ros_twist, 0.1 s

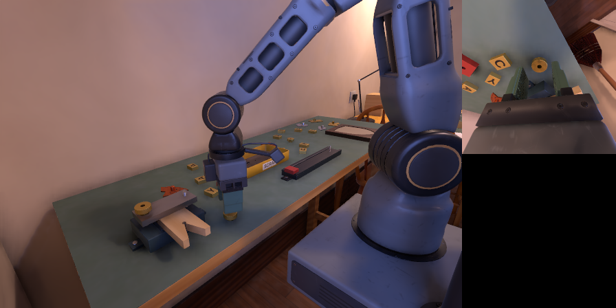R 313 219 47, -1 -1 -100, -88 47 0, 44. Base. Camera -29 500 316, 71 -61 -35, -66 -75 -5

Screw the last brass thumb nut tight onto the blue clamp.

twist: {linear: {x: -0.010, y: 0.003, z: -0.091}, angular: {x: 0.00, y: 0.00, z: 0.00}}
gripper: {position: 0.044}
cmd_vel: {linear: {x: 0.000, y: 0.000}, angular: {z: 0.00}}
